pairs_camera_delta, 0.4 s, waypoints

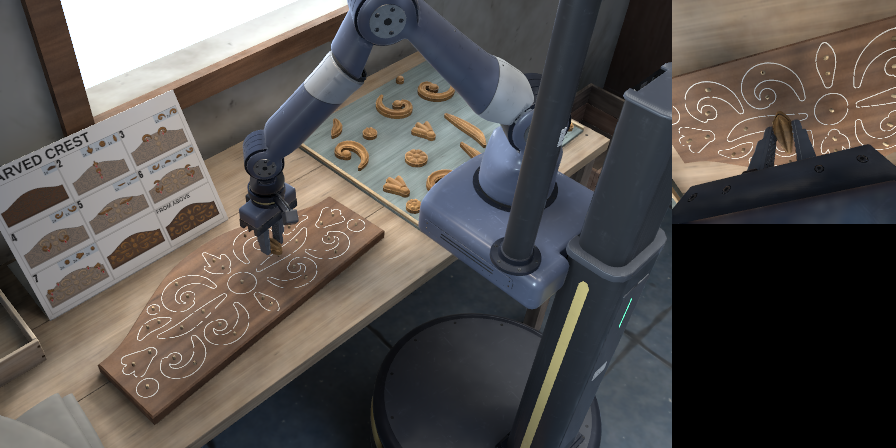R -127 37 1461, 0 71 70, -63 54 -55, 25. Base. Camera 1136, 0 -71 -70

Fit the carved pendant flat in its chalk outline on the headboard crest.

position x=+0 y=-2 z=+2 grip=-25 | base forward=-8 left=+9 turn_left=+0.0
